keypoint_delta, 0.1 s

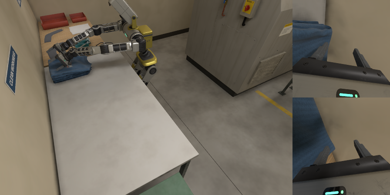R -891 817 1366, -83 36 -42, -32 -93 -17, 78. L -803 818 1192, -83 36 -42, -33 -93 -16, 80. Base. Camera 973, -1 71 70, 100 1 0

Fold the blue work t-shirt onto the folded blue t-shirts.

R510458506520526509498518498 L511458505498520498520524509 B500500500
